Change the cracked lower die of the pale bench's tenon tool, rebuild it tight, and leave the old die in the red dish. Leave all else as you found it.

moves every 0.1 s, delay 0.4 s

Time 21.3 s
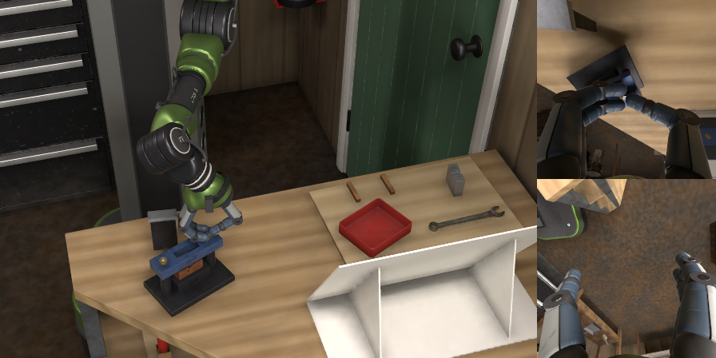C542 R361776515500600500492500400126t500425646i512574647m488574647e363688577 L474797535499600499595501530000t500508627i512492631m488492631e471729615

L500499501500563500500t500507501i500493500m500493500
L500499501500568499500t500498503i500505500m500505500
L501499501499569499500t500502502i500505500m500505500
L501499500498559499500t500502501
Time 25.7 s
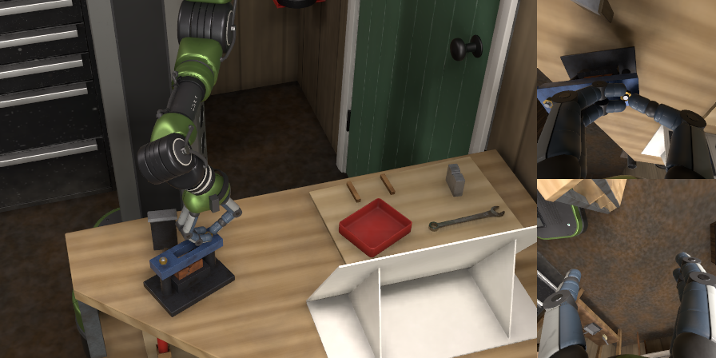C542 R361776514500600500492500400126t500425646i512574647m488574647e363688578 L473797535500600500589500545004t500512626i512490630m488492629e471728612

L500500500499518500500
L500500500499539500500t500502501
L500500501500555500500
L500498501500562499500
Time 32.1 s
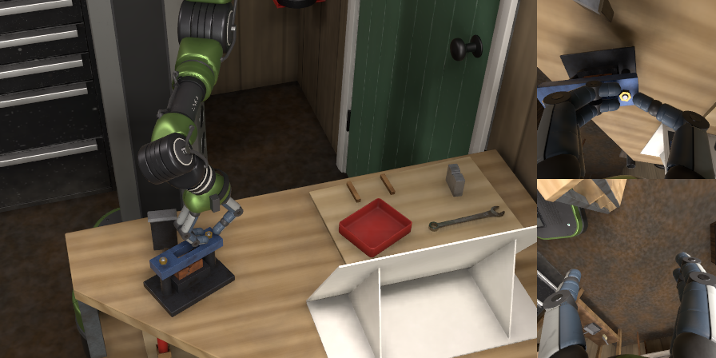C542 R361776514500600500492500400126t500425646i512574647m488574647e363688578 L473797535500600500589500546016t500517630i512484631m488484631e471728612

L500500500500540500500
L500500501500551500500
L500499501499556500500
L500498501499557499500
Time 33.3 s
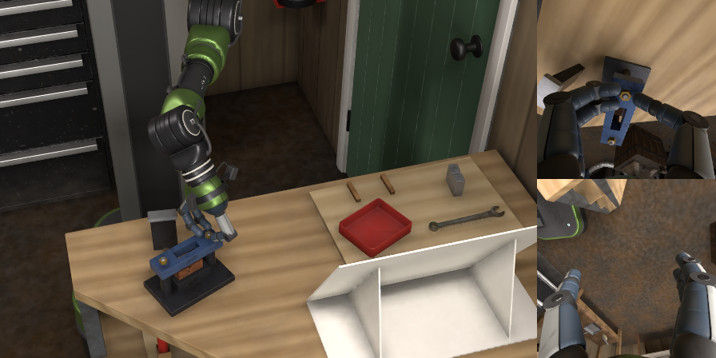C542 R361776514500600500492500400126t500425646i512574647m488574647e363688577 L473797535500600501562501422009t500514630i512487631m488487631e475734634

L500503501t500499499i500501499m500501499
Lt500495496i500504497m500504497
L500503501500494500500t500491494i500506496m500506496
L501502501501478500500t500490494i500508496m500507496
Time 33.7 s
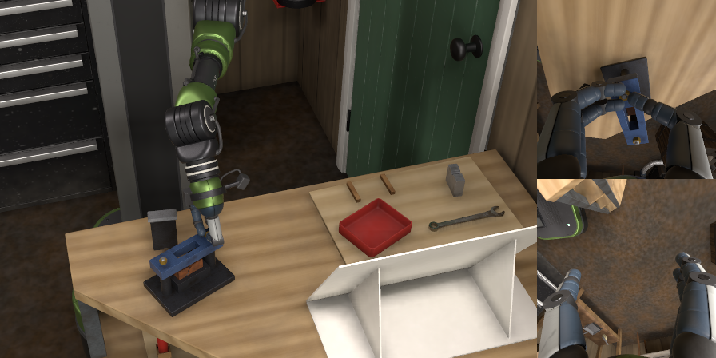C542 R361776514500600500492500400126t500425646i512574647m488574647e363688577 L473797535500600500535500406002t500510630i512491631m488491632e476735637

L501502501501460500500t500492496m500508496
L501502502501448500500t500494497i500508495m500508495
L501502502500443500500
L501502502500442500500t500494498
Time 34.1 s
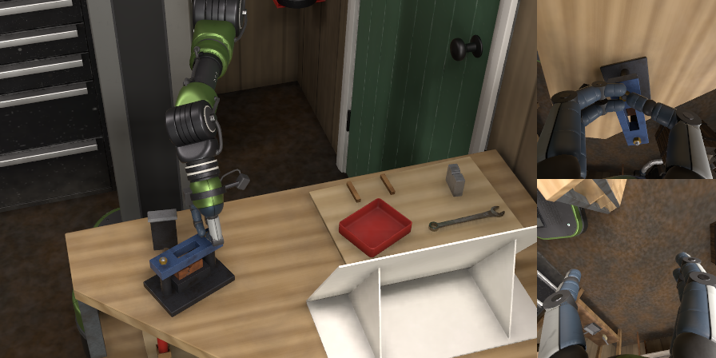C542 R361776515500600500492500400126t500425646i512574647m488574647e363688577 L473797535500600499542500409000t500507627i512491631m488491631e475735637

L501502502500441499500
L501502502500441499500
L500502502500441499500
L500502502501442499500
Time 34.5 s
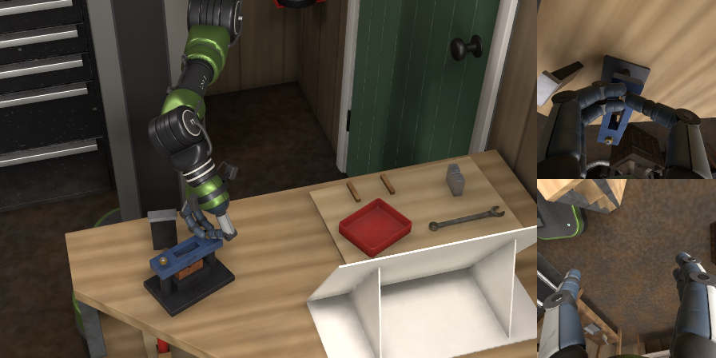C542 R361776514500600500492500400126t500425646i512574647m488574647e363688577 L474797535499600500587501450000t500507627i512491631m488491631e473733629

L500502502501447500500t500497499i500506497m500506497
L500500502501464499500t500499500i500501499m500501499
L500499501501487499500t500501500i500499500m500499500
L500499501500518499500t500503500i500497500m500497500
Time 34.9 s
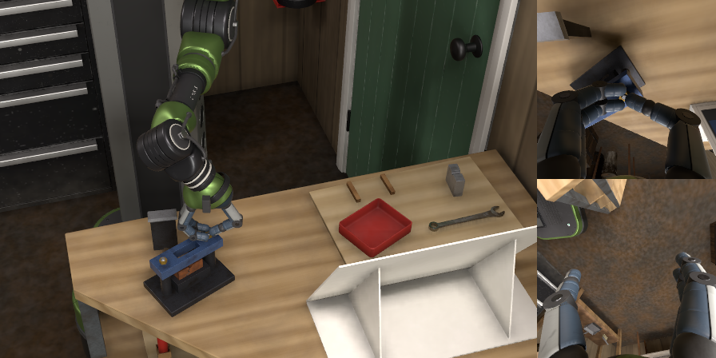C542 R361776515500600500492500400126t500425646i512574647m488574647e363688577 L474797535499600499599501515000t500507627i512491631m488491631e471730618

L500499500500542500500t500504500i500496500m500496500
L501500501500557500500t500506501i500494500m500494500
L501499501500562499500t500508502m500495500
L501499501499563499500t500508503
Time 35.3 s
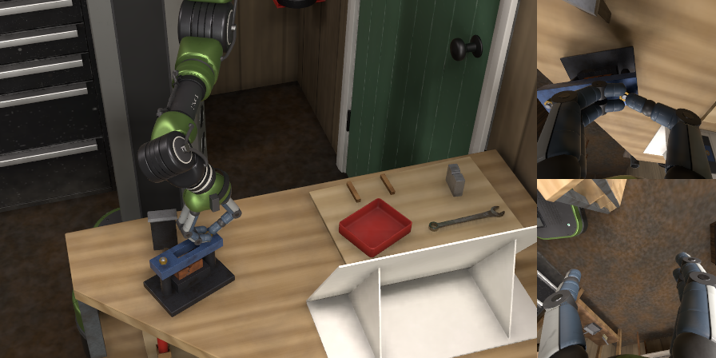C542 R361776514500600500492500400126t500425646i512574647m488574647e363688577 L474797535500600500593500537001t500508626i512490631m488490631e471728614

L500499500499564499500t500504502
L500499500499564500500t500501501
L500499500499564500500t500496501i500505500m500505500
L500499500499564500500
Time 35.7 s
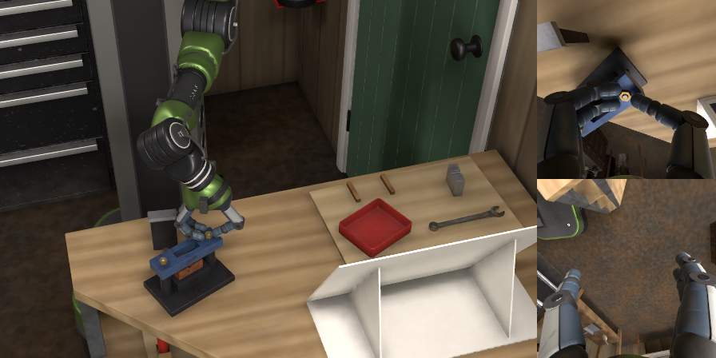C542 R361776514500600500492500400126t500425646i512574647m488574647e363688578 L473797535499600501595501469015t500516628i512484631m488485631e472732625

L500499500498558500500t500495500i500505500m500505500
L500499500498539500500t500495500i500505500m500505500
Lt500495500i500505500m500505500
L500501500t500500499i500500499m500505500
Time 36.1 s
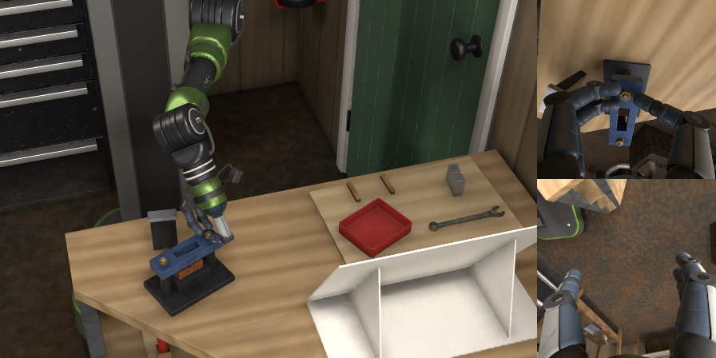C542 R361776514500600500492500400126t500425646i512574647m488574647e363688577 L473797535500600502548502412010t500515630i512487631m488487631e475735635

L500503501t500497498i500502498m500503498
Lt500494495i500505497m500505496
L501502501500494501500t500490493i500507496m500507494
L501501501500477501500t500492495i500507497
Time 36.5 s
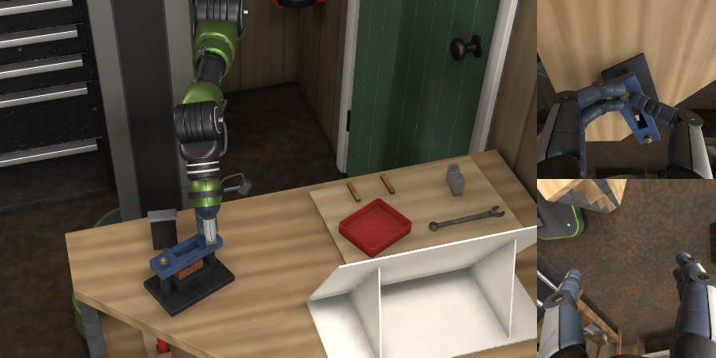C542 R361776514500600500492500400126t500425646i512574647m488574647e363688577 L473797535500600500516500401003t500511630i512491631m488491632e476735638

L501501502500458500500t500494498i500505498m500507496
L501501502500444500500t500500502i500504499m500505497
L501501502500437500500t500502503i500501499m500503497
L501501502500435499500i500501499
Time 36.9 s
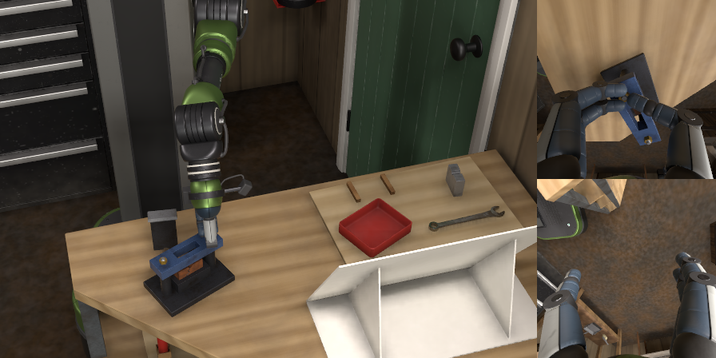C542 R361776514500600500492500400126t500425646i512574647m488574647e363688577 L473797534500600500524500403000t500507625i512492629m488491631e476735638

L501501502500435499500t500502503
L500501502500435499500
L500501502500435499500
L500501502500434499500
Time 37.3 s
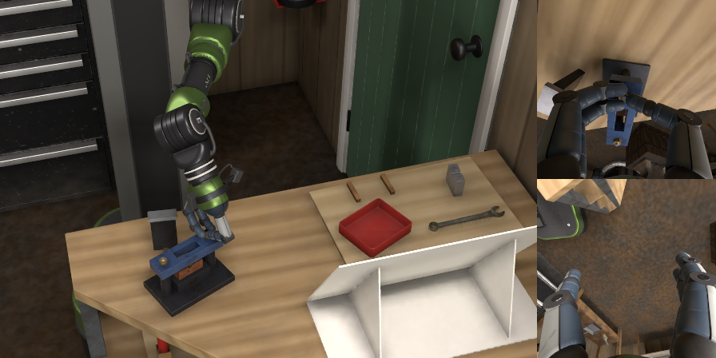C542 R361776514500600500492500400126t500425646i512574647m488574647e363688577 L474797535499600500579501439000t500508626i512492630m488491631e474734631

L500500502501439499500i500501500m500502498
L500498502501457499500t500499499i500500501m500501500
L500497501t500500499i500499501m500499501
Lt500501499i500497500m500497500
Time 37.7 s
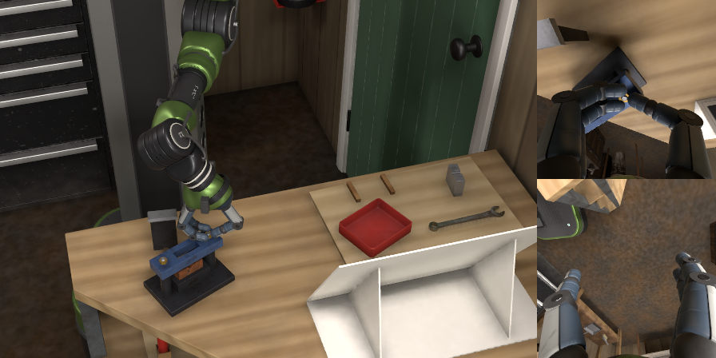C542 R361776514500600500492500400126t500425646i512574647m488574647e363688577 L474797535499600499600501510002t500511629i512492629m488492630e471730619

Lt500503500i500496500m500496500
Lt500504500i500495500m500495500
Li500496500
Li500497500m500497500
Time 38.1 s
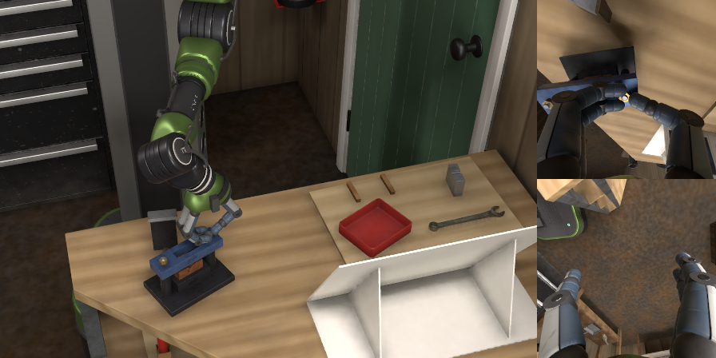C542 R361776514500600500492500400126t500425646i512574647m488574647e363688578 L474797535500600500589500545004t500512628i512491629m488490631e471728613

L501499501t500501501i500497501
L501499501500511500500t500501501
L501499501500529500500t500501501m500499500
L500499501500545500500
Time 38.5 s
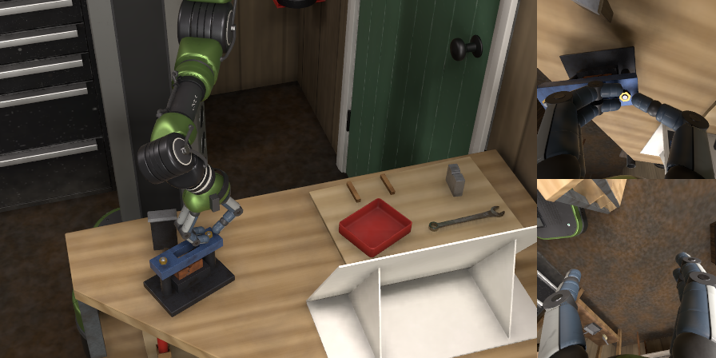C542 R361776514500600500492500400126t500425646i512574647m488574647e363688578 L474797535500600500589500545012t500515628i512486629m488485631e471728612

L500499501500553500500
L500499501499556500500t500501500
L500499500499556500500t500499500m500501500
L500499500499556500500t500495500i500505500m500505500
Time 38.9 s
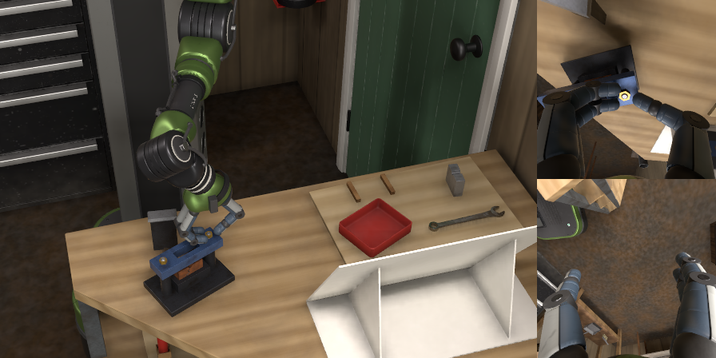C542 R361776514500600500492500400126t500425646i512574647m488574647e363688578 L474797535500600500598500521015t500516629i512484630m488484631e471729616

L500499500499556500500
L501499500499545499500t500495500m500505500
L501499501499528499500t500495500i500505500m500505500
L500500501499512500500t500495500i500505500m500505499
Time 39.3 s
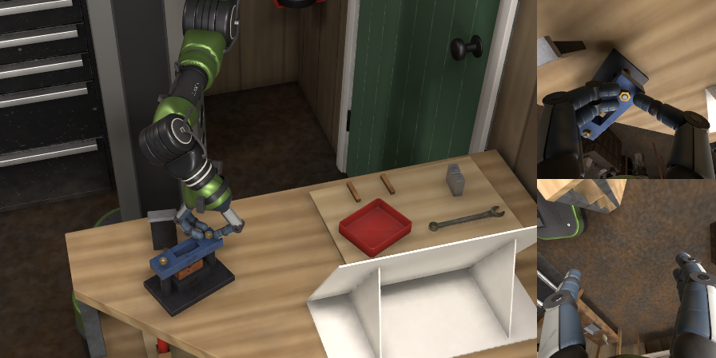C542 R361776514500600500492500400126t500425646i512574647m488574647e363688578 L473797535499600501590501457012t500515629i512485630m488485631e473733627

L500502501t500501500i500505500m500506499
L500503501t500498499i500502499m500502499
Lt500494495i500504497m500504497
L501503501500488500500t500489493i500506496m500506496
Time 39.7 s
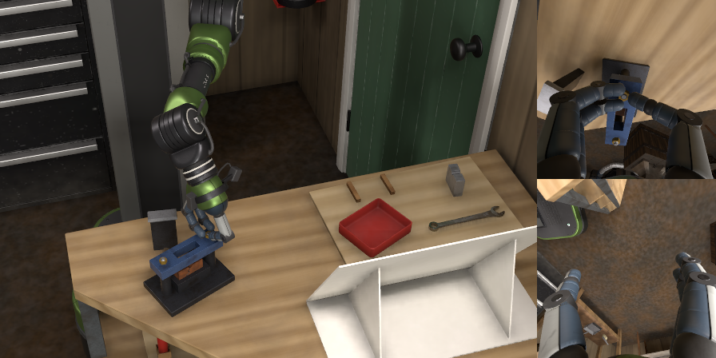C542 R361776514500600500492500400126t500425646i512574647m488574647e363688577 L474796535500600500566500424002t500510630i512490631m488491631e474734634

L501503501500470500500i500507496m500507496
L501502502500454500500t500493497
L501503502500446500500m500509495
L501503502500443500500i500508495
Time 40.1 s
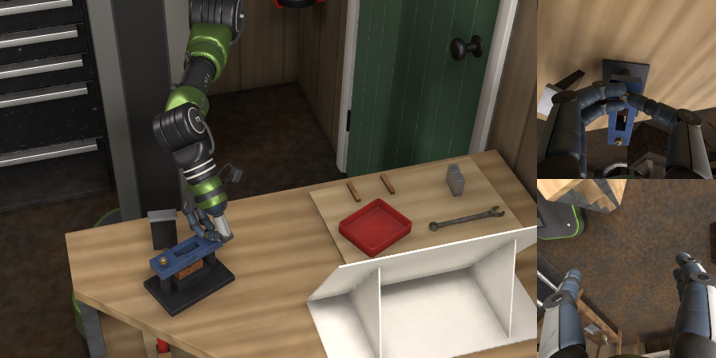C542 R361776515500600500492500400126t500425646i512574647m488574647e363688577 L474797535500600500567500426000t500508627i512491630m488491631e474734633

L501503502500442500500
L500503502501442500500
L500503502501442500500t500495498
L500502502501454499500t500498499i500504498m500504498
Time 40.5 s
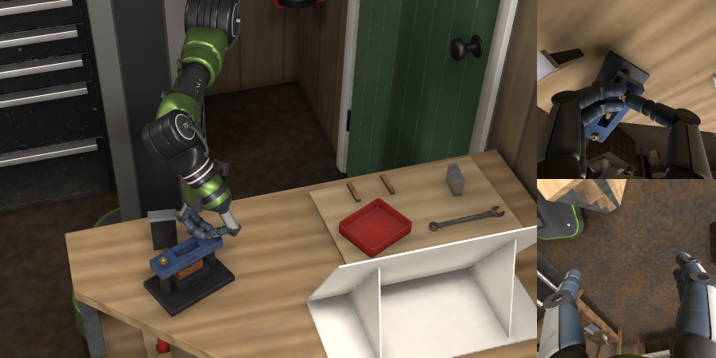C542 R361776515500600500492500400126t500425646i512574647m488574647e363688577 L474797535499600499596501473000t500507627i512491630m488491631e472732625

L500500502501472499500t500501500i500499500m500499500
L501499501501500499500t500502500i500498500m500498500
L501499500501528500500t500503500i500496500m500496500
L501499500500549500500t500504501i500495500m500495500
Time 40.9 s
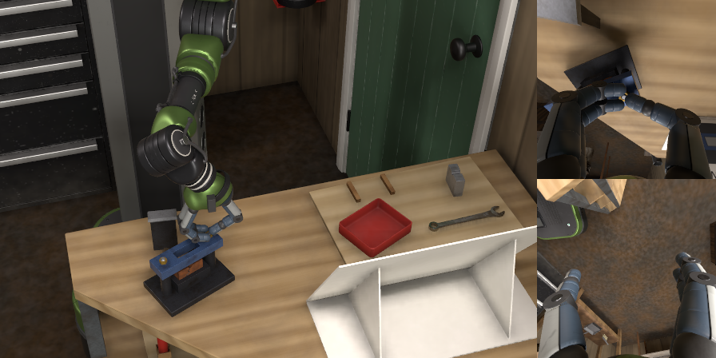C542 R361776515500600500492500400126t500425646i512574647m488574647e363688577 L474797535499600499594501535000t500507626i512491630m488491631e471729614

L500499501500560500500t500507502i500494500m500495500
L500499501499563499500t500508503i500496500
L500499501499564499500
L500499500499564499500t500502501
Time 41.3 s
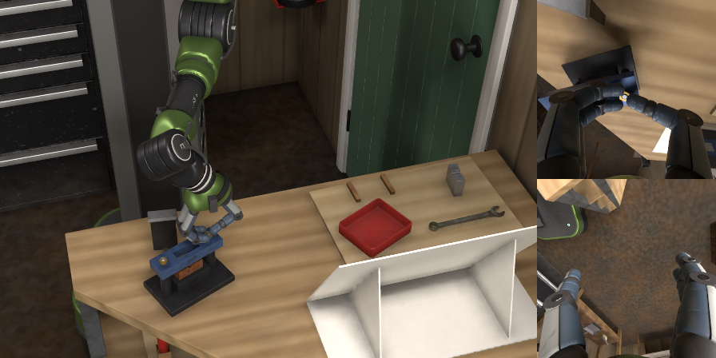C542 R361776514500600500492500400126t500425646i512574647m488574647e363688577 L474797535499600500599501517005t500510626i512488630m488488631e471730617

L500499500499564500500t500500501i500501500m500501500
L500499500499564500500t500496501i500505501m500505500
L500499500498564500500t500496500i500505500
L500499499498551500500t500495500i500505500m500505500
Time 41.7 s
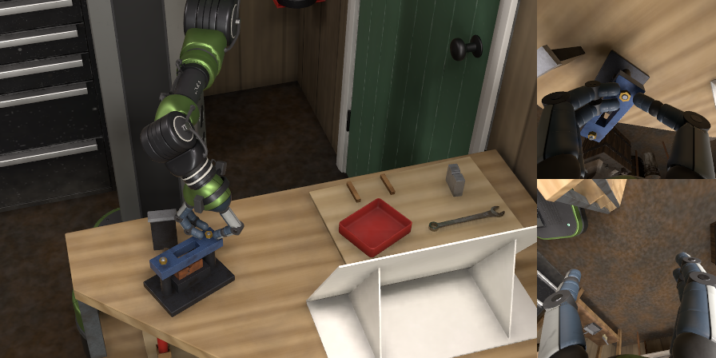C542 R361776514500600500492500400126t500425646i512574647m488574647e363688577 L474797535500600501584501446016t500517629i512484630m488484631e473733629

L500499500498531500500t500495500i500505500m500505500
L500500500t500501500i500505500m500505500
L500502501t500502500i500505500m500501499
L500503501t500498499i500501499m500502498
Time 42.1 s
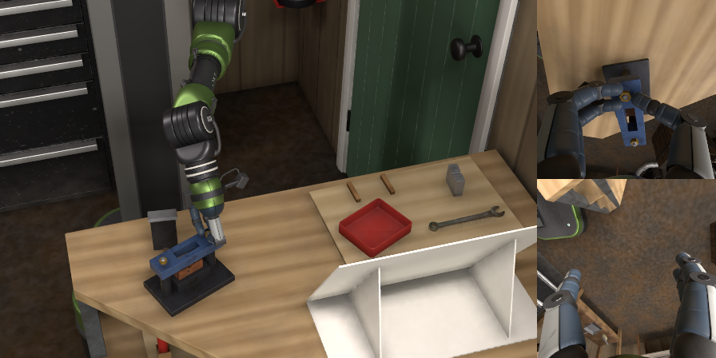C542 R361776514500600500492500400126t500425646i512574647m488574647e363688577 L473797535500600501527501404007t500513629i512488631m488489631e476735638

Lt500493497i500503498m500504497
L501502501500487501500t500490495i500505497m500507497
L501502501500468501500t500490494i500507496m500509496
L501502502501450501500m500510495
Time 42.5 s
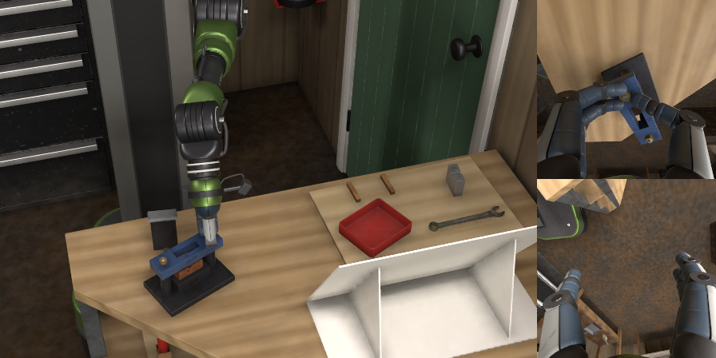C542 R361776515500600500492500400126t500425646i512574647m488574647e363688577 L473797535501600500515500401004t500513630i512492631m488490631e476735639

L501502502500440500500
L501502502500436499500t500495499m500509495
L501502502500435499500t500498501i500505497m500507496
L501502502500434499500t500501502i500503498m500505497
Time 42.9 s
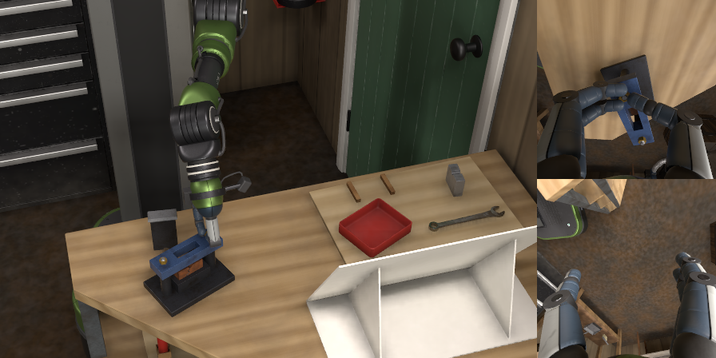C542 R361776515500600500492500400126t500425646i512574647m488574647e363688577 L473797535499600500542500409000t500508626i512492630m488491631e476735637

L501502502500434499500
L501502502501434499500
L501502502501434499500
L501501502501445499500i500501499m500502498
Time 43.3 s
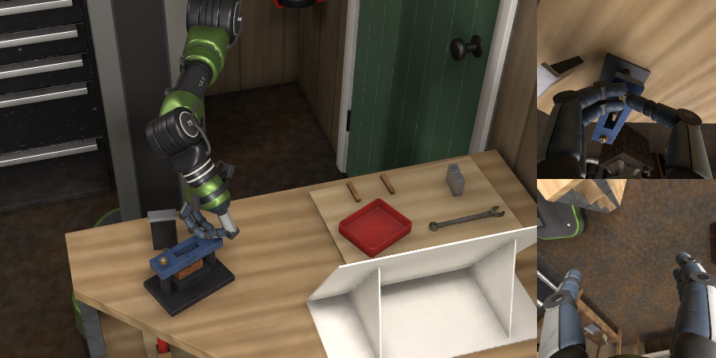C542 R361776515500600500492500400126t500425646i512574647m488574647e363688577 L474797535499600500592501461000t500508626i512492630m488491631e473733627

L501500502501465499500t500499500i500500501m500500501
L501499502t500501500i500498500m500498500
Lt500503500i500497500m500497500
Lt500505501i500496500m500496500
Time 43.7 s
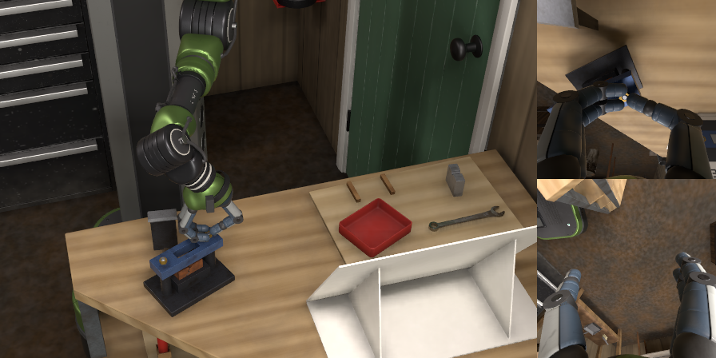C542 R361776515500600500492500400126t500425646i512574647m488574647e363688577 L474797535499600499594501533000t500509627i512492630m488491631e471729615

Lt500507501i500493500m500494500
Lt500506502i500493500m500496500
Lt500503502
L500499501500503500500i500498500
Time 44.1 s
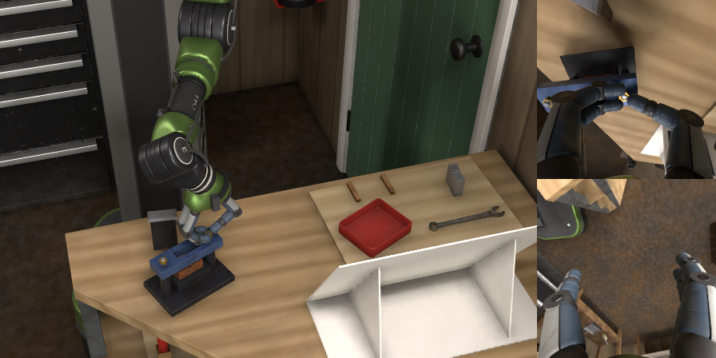C542 R361776514500600500492500400126t500425646i512574647m488574647e363688577 L474797536500600500589500545005t500511627i512490630m488488631e471728613

L500499500500518500500t500501501m500500499
L500499500500536500500i500501500
L500500500500549500500
L500499500499554500500
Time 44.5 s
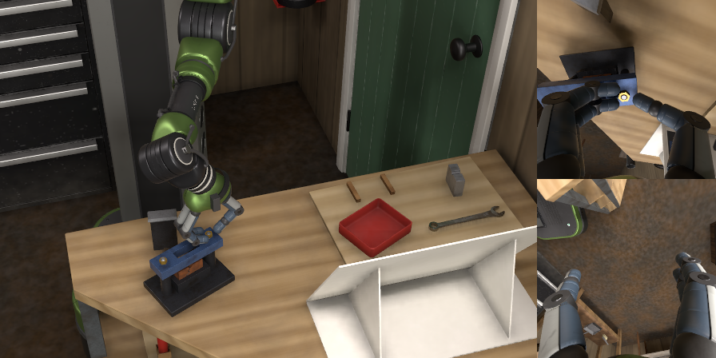C542 R361776514500600500492500400126t500425646i512574647m488574647e363688578 L474797535500600500589500545015t500516629i512483630m488484631e471728613

L500499501499556500500
L501499501499556500500t500496500i500504500m500504500
L500499500499556499500t500495500i500505500m500505500
L500499500499553499500t500495500i500505500
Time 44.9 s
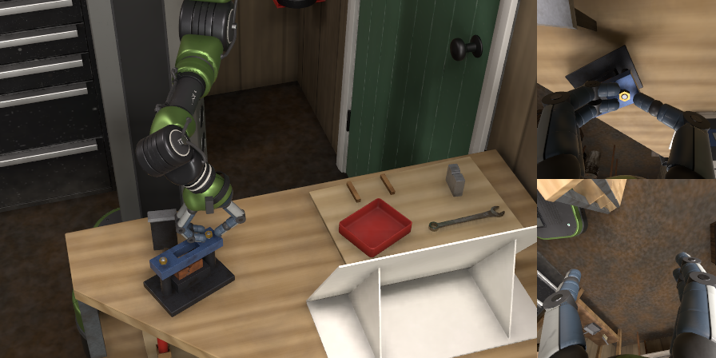C542 R361776514500600500492500400126t500425646i512574647m488574647e363688578 L474797535499600501600501498016t500517629i512484630m488484630e472731620

L500499500499538500500t500495500i500505500m500505500
L500500500499521500500t500495500i500505500m500505500
L500501500t500497500i500505500m500505500
L500502501t500501500i500500499m500505500
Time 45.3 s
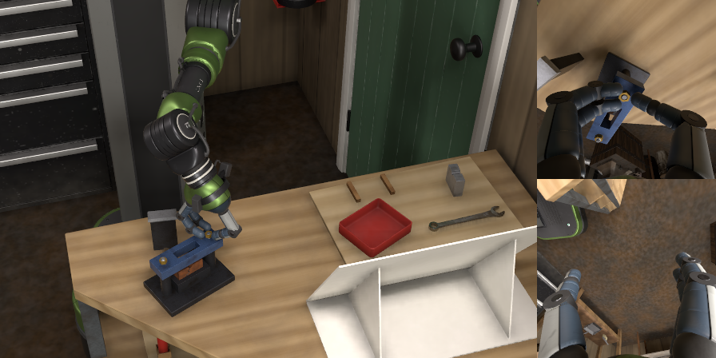C542 R361776514500600500492500400126t500425646i512574647m488574647e363688577 L474797535500600501578501438007t500513629i512488630m488488630e474734631

L500503501t500498499i500502499m500501499
L501503501500496500500t500495497i500503498m500502498
L501502501500481500500t500493496i500504498m500503497
L501502501500463500500i500505498
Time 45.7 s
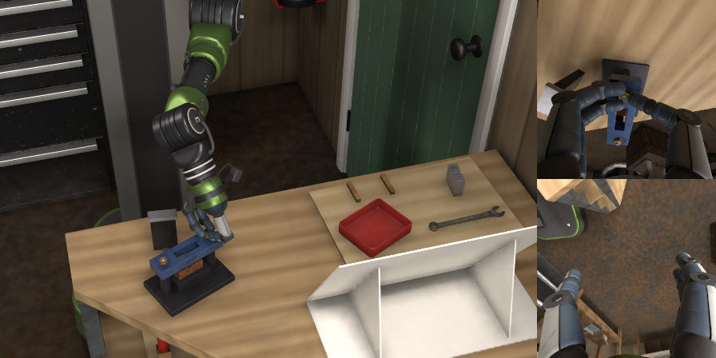C542 R361776515500600500492500400126t500425646i512574647m488574647e363688577 L474797535500600500565500424002t500511630i512490631m488491631e474734633

L501502502500450500500
L501502502500445500500m500505498
L500502502500443500500t500495498
L500501502500442499500
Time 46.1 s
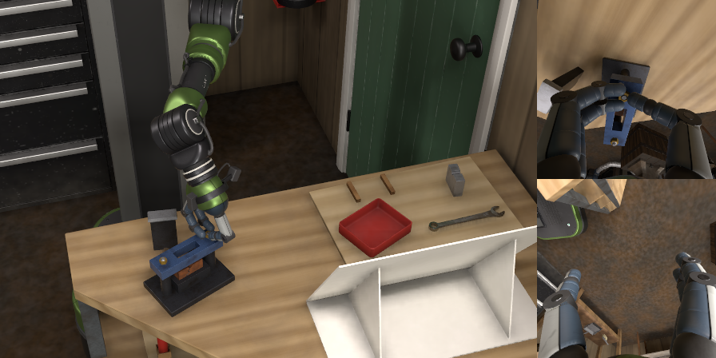C542 R361776515500600500492500400126t500425646i512574647m488574647e363688577 L474797535500600500577500437001t500509629i512490630m488490631e474734631

L500501502500442499500
L500501502501445499500t500496498i500502499m500503499
L500499502501461499500t500499500i500501500m500501500
L500497502501482499500t500501500i500499500m500499500
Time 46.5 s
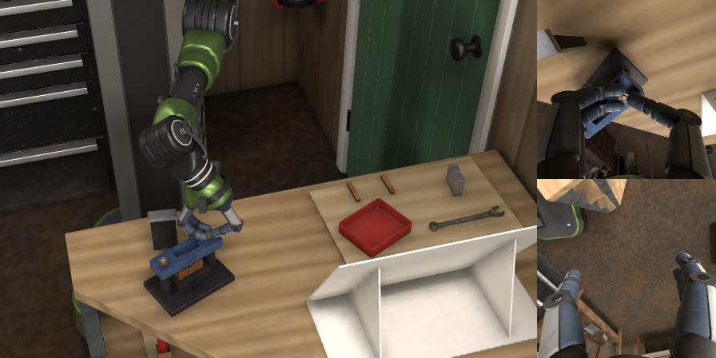C542 R361776515500600500492500400126t500425646i512574647m488574647e363688577 L474797535499600499600501496001t500509629i512491630m488492630e472731621

L500498501501512500500t500502500i500497500m500497500
L500498500500537500500t500503500i500496500m500496500
L500498500500554500500t500504500i500495500m500495500
L500498500500561499500t500505500i500494500m500494500
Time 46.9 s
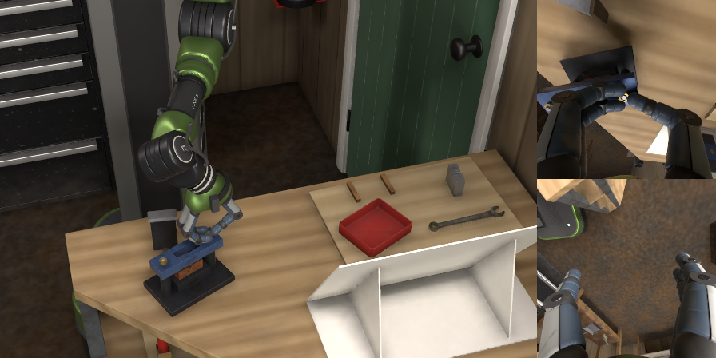C542 R361776514500600500492500400126t500425646i512574647m488574647e363688577 L474797535500600499591500542002t500510629i512491630m488491630e471728613

L500499500499564499500t500504500i500496500m500496500
L500499500499564500500i500498500
L500499500499564500500
L500499500499564500500t500496500i500504500m500504500
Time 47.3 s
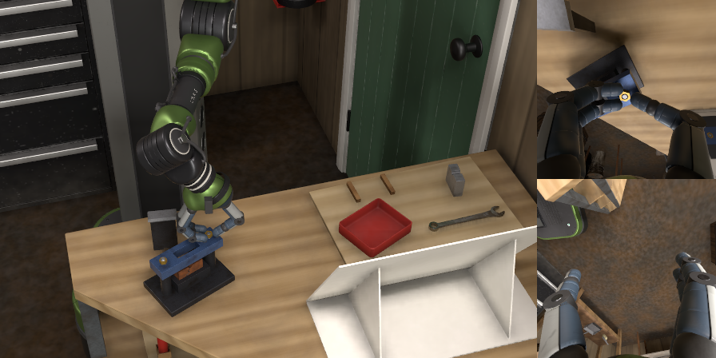C542 R361776514500600500492500400126t500425646i512574647m488574647e363688578 L474797535499600500600501492011t500515629i512486630m488486630e472731621

L500500501499564500500i500505500m500505500
L500499500498561500500t500495500i500505500m500505500
L500499500498543500500t500495500i500505500m500505500
L500499500498523500500t500501500i500505500m500505500
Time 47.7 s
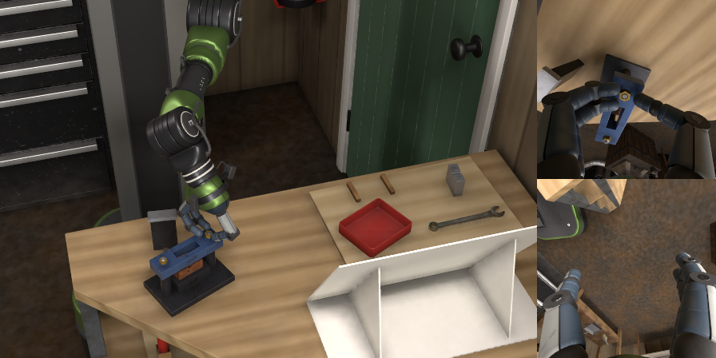C542 R361776514500600500492500400126t500425646i512574647m488574647e363688577 L473797535499600501567501426014t500516629i512484630m488485630e474734633

L500501500t500499500i500501500m500501500
L500503501t500498499i500501499m500501499
Lt500495498i500502498m500502498
L501502501500497501500t500495497i500504498m500504498
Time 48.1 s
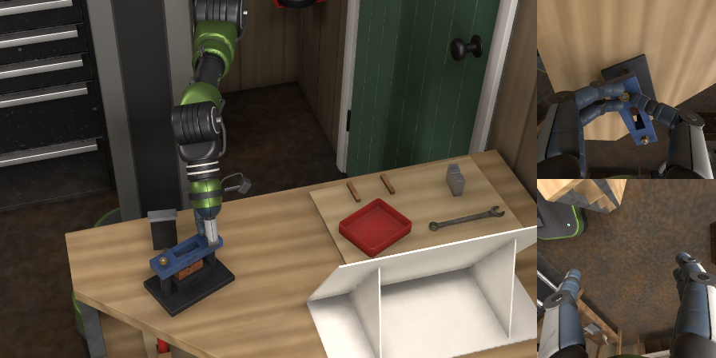C542 R361776514500600500492500400126t500425646i512574647m488574647e363688577 L473797534500600500518500402005t500512630i512489631m488490631e476735638

L501501501500480501500
L501501502501460500500t500496498
L501501502501444500500
L501501502500435500500
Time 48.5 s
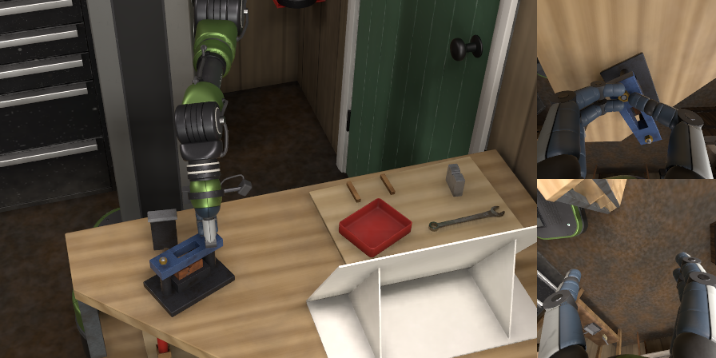C542 R361776514500600500492500400126t500425646i512574647m488574647e363688577 L473797534500600500516500401003t500510628i512490630m488490630e476735638

L501500502500432499500
L501500503500431499500
L501500503500430498500
L500500503500432498500t500497499
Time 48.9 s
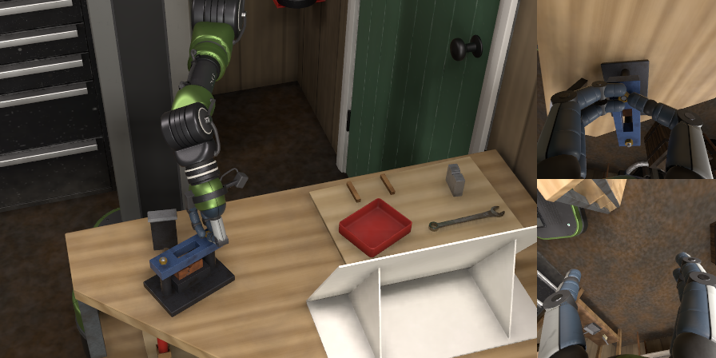C542 R361776514500600500492500400126t500425646i512574647m488574647e363688577 L474797535499600501565501424001t500510628i512491630m488491630e475734633

L500499502501448498500t500499500i500501500m500501500
L500497502501470499500t500501500i500499500m500499500
Lt500502500i500498500m500498500
Lt500503500i500497500m500497500
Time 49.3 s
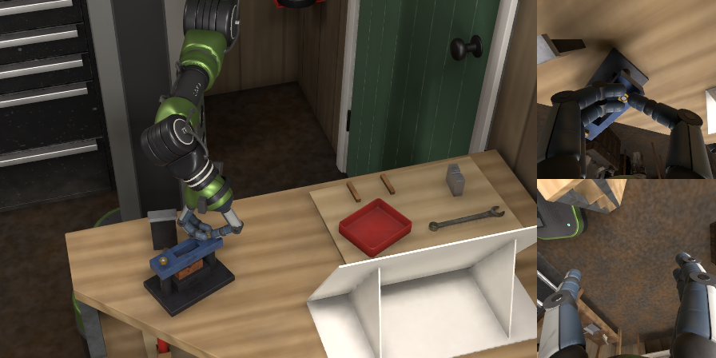C542 R361776514500600500492500400126t500425646i512574647m488574647e363688577 L474797535499600499600501493001t500510628i512491630m488491630e472731622

Lt500504500i500496500m500496500
Li500496500m500496500
Li500496500
Lt500501500i500498500m500498500
